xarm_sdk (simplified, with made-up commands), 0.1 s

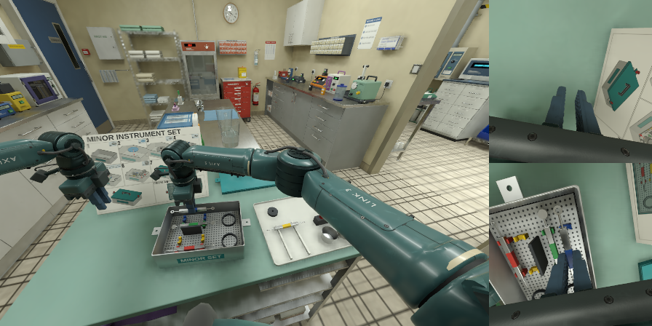R 512 70 90, 0 0 -100, 99 -11 0, 9. L 562 337 124, 1 0 -100, 99 -11 1, 16. Base. Camera 116 -19 517, 81 -18 -56, -22 -98 0
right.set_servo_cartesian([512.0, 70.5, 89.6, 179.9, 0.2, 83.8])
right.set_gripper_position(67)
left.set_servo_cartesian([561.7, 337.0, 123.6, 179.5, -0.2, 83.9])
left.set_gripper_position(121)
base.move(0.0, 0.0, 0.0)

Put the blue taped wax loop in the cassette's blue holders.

right.set_servo_cartesian([511.9, 70.0, 86.1, 179.9, 0.2, 83.8])
right.set_gripper_position(0)
left.set_servo_cartesian([561.7, 337.1, 123.6, 179.5, -0.2, 83.9])
